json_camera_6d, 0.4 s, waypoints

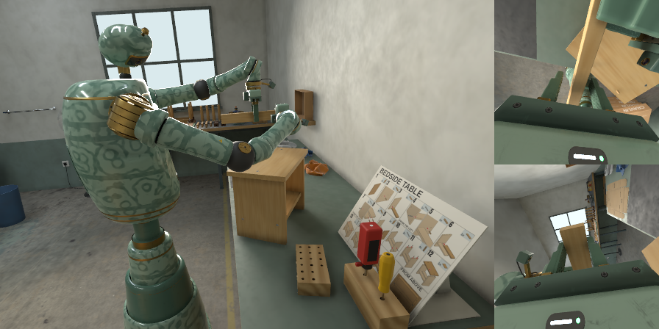R 133 -217 1206, -10 -31 95, 7 95 31, 39. L 36 -204 1210, 7 95 31, 10 30 -95, 50. Base. Camera 1443, -7 -94 -32
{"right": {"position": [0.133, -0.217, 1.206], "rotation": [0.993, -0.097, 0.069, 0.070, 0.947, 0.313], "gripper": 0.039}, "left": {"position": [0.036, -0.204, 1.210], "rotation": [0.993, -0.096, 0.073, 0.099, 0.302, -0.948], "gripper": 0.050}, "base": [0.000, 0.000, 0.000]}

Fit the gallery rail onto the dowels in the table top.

{"right": {"position": [0.133, -0.217, 1.206], "rotation": [0.994, -0.087, 0.072, 0.061, 0.948, 0.311], "gripper": 0.000}, "left": {"position": [0.036, -0.204, 1.209], "rotation": [0.993, -0.089, 0.080, 0.103, 0.300, -0.948], "gripper": 0.010}, "base": [0.000, 0.000, 0.001]}
